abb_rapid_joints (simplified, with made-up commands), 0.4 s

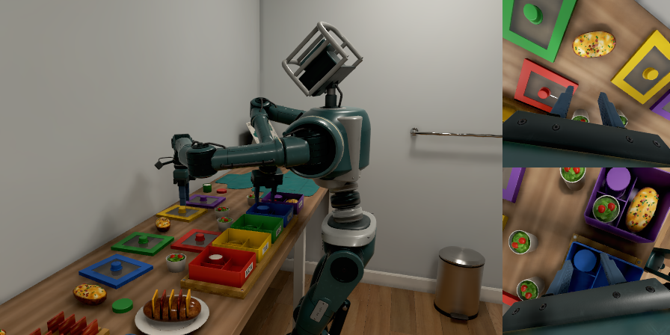R joints 103 8 -112 128 -94 85 -5, 276 -60 82, 18 -28 -94, -83 -55 1, 52. L joints 84 27 -85 82 -95 91 70, 522 120 107, 0 0 -100, 26 -96 0, 46. Torso joints 452. Base. Camera -167 1383 553, 32 -92 -23, -95 -32 -1
T_ROB_R: MoveAbsJ [103.2,7.6,-112.5,128.4,-93.5,85.0,-4.5], v10, fine, tool0;
T_ROB_R: g_MoveTo 52.1;
T_ROB_L: MoveAbsJ [83.9,27.3,-85.1,82.3,-95.5,91.4,70.0], v10, fine, tool0;
T_ROB_L: g_MoveTo 46.4;
Set_torso [451.8];
Set_base [0.0,0.0,0.0];

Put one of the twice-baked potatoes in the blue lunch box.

T_ROB_R: MoveAbsJ [108.2,34.0,-113.4,139.1,-88.9,84.8,1.4], v300, fine, tool0;
T_ROB_L: MoveAbsJ [81.1,21.2,-85.7,62.8,-97.8,87.2,76.0], v200, fine, tool0;
Set_base [-0.1,-0.1,0.0];
